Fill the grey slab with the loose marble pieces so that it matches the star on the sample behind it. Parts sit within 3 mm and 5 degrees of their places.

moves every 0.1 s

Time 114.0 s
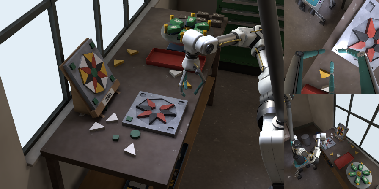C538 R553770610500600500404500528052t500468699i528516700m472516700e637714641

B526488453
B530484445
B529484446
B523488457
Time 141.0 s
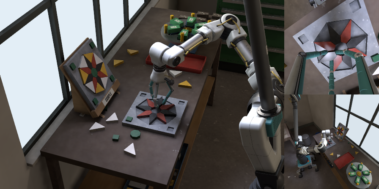C538 R516781599500600500402500482032t500477699i519511699m480512699e598698640

R501507499
R501505498
R501503498
hold
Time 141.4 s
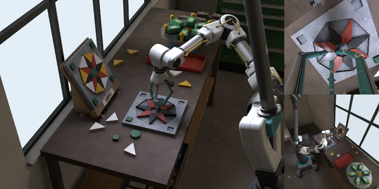C538 R516783599500600500402500482032t500477699i519511699m480512699e597699641

hold
R500499499
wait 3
Rt500505499i496497499m506496499
Rt500502500i499499500m502499500
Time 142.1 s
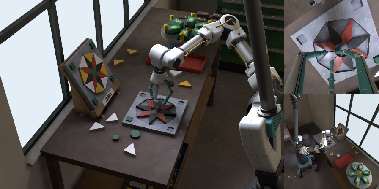C538 R516783599500600500402500482032t500477699i519511699m480512699e597699641

Rt500499500i501500500m499500500
Rt500499500i501501500m499500500
Rt500498500i502501500m498500500
Rt500497500i502501500m498501500
Ri502501500
Rt500498500i503501500
Ri502501500
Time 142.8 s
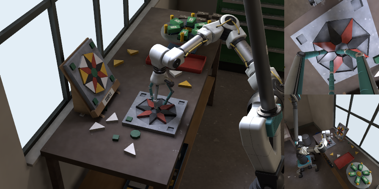C538 R516783599500600500402500482041t500473699i523513699m477514700e597699641

Rt500499500i502501500m499500500
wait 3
R500492498t500494500i505503500m495503500
R500484497t500492500i507504500m493505500
R496476491500499500500m494504500e496490493
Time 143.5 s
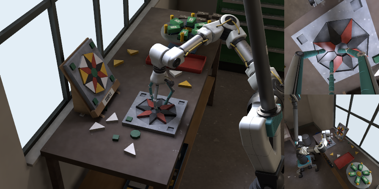C538 R516781599500600500402500482054t500466699i529517699m471516700e597699640

R491473482500498500500e487487487
R482476469501497500500e477486480
R475482457501496500500e466489474
R469489448500495500500e457493469
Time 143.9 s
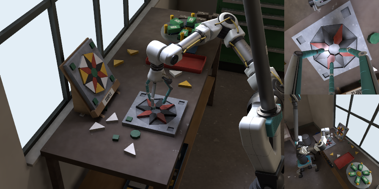C538 R511774592500600500402500479059t500464699i531518699m469518700e592694635

R466493442500495500500e454496465
R464497439500494500500e451499461
R464499438500494500500e452501458
R464501438500494500500
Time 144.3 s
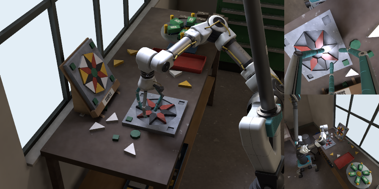C538 R502773576500600500403500474059t500464699i531518699m469518700e577692622

R465503440500494501500
R469507447500495501500
R474511455500496501500e470511468
R484516469e478512478
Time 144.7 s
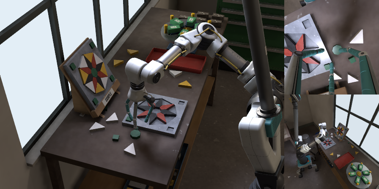C538 R490775556500600501405500467059t500464699i531518699m469518700e565695609

R491519483499498501500e487511490
R496514492
R499508497
hold
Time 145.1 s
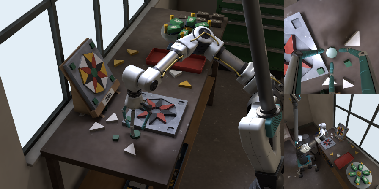C538 R488780552500600500406500466059t500464699i531518699m469518700e562697606

R501500499500500500500
hold
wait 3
R500500499
R500502499
